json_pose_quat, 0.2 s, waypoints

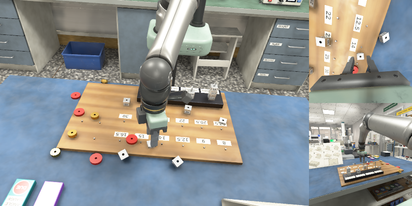R 724 -38 50, 0 0 -100, 95 32 0, 37. Base. Camera 1186 -27 579, -76 -2 -65, -6 100 5
{"arm": {"position": [0.724, -0.038, 0.050], "rotation": [0.001, 0.583, 0.813, 0.001], "gripper": 0.037}, "base": [0.000, 0.000, 0.000]}

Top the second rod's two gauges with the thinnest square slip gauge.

{"arm": {"position": [0.724, -0.038, 0.048]}}
